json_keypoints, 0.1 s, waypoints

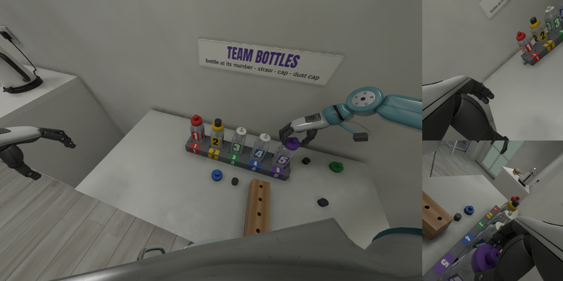R 396 -374 195, -1 1 -100, 44 90 1, 43, tips 14 12 124, 22 70 126, 3 70 125. L 397 373 293, 0 0 -100, -90 43 0, 85, tips 15 3 124, 21 -97 125, 4 -97 125. Base. Camera 127 -13 622, 61 -11 -78, -18 -98 0
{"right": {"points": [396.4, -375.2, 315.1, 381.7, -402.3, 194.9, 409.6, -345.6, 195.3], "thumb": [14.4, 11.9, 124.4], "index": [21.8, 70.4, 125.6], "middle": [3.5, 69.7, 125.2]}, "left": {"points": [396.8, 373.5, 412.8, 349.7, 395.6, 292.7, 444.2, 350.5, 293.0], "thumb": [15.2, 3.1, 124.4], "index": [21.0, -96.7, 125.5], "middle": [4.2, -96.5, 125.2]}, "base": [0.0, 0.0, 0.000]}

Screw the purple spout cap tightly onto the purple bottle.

{"right": {"points": [397.0, -376.7, 314.0, 377.4, -390.4, 193.8, 417.1, -360.6, 194.2], "thumb": [16.7, 40.8, 119.2], "index": [20.1, 53.8, 120.4], "middle": [4.1, 57.8, 120.9]}, "left": {"points": [397.5, 373.3, 412.6, 350.5, 395.4, 292.5, 444.8, 350.4, 292.8], "thumb": [15.5, 2.8, 124.8], "index": [21.0, -96.8, 125.5], "middle": [4.2, -97.1, 125.2]}, "base": [0.5, -0.1, 0.001]}
